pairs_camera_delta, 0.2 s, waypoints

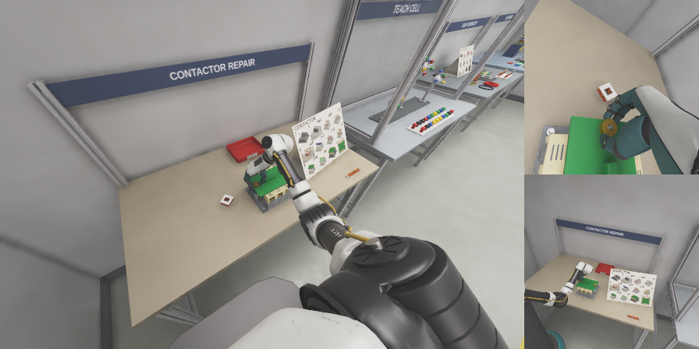R -26 42 783, 0 69 72, -99 10 -10, 21, tips 15 29 124, 24 65 125, 6 65 125, -10 42 56, -22 42 51. Base. Head -32 46. Camera 709, 0 -69 -72

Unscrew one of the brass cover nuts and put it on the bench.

position x=+0 y=+0 z=+0 rotation rx=-0.1 ry=+15.6 rz=+16.2 grip=+4 thumb thumb_x=+0 thumb_y=-3 thumb_z=+0 index index_x=+0 index_y=+3 index_z=+0 middle middle_x=+0 middle_y=+3 middle_z=+0 ring ring_x=+0 ring_y=+0 ring_z=+1 little little_x=+1 little_y=-1 little_z=+1 | base forward=+0 left=+0 turn_left=+0.0
